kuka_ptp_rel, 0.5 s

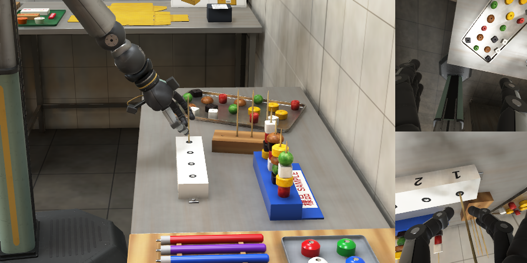R joints 56 100 -110 105 0 -4 7, 388 -574 90, 58 3 -81, 14 98 13, 22, tips 0 -21 145, 23 107 125, 0 19 146, -23 33 146. L joints 126 1 -109 92 -71 35 -90, 484 -55 404, 0 0 -100, 0 -100 0, 126, tips 0 76 145, 23 -74 147, 0 -74 147, -23 -74 147. Torso joints 848. Base. Camera 111 -2166 717, 18 91 -37, 98 -19 0

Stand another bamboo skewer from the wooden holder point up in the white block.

R: PTP_REL {A1 3.75, A2 13.25, A3 13.73, A4 12.56, A5 -18.54, A6 0.64, A7 1.84}
R: GRIP(22.8)
L: PTP_REL {A1 0.09, A2 -0.24, A3 -0.17, A4 -0.61, A5 -0.10, A6 0.37, A7 -0.43}
SET_torso({t1 -2.0})
